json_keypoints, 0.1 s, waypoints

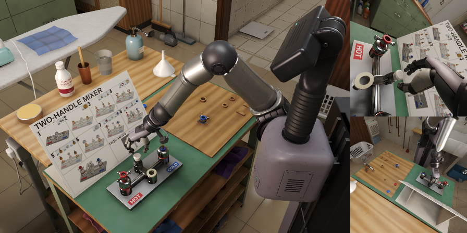R 510 -161 115, 1 0 -100, 99 11 1, 31, tips 12 18 104, 20 61 105, 6 61 106, -8 34 55. Base. Camera 302 625 1000, 7 -74 -67, -100 -9 -1
{"arm": {"points": [509.0, -161.0, 234.8, 484.5, -163.6, 114.7, 534.7, -157.8, 115.0], "thumb": [12.4, 17.6, 104.4], "index": [19.8, 60.7, 105.3], "middle": [5.6, 60.7, 105.5], "ring": [-8.2, 33.6, 55.3]}, "base": [0.0, 0.0, 0.000]}

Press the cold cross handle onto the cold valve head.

{"arm": {"points": [484.9, -210.8, 250.9, 459.5, -213.7, 130.9, 509.8, -207.7, 130.8], "thumb": [12.6, 17.3, 104.4], "index": [19.8, 60.2, 105.3], "middle": [5.6, 60.6, 105.5], "ring": [-8.3, 34.1, 54.9]}, "base": [0.1, 0.2, 0.000]}
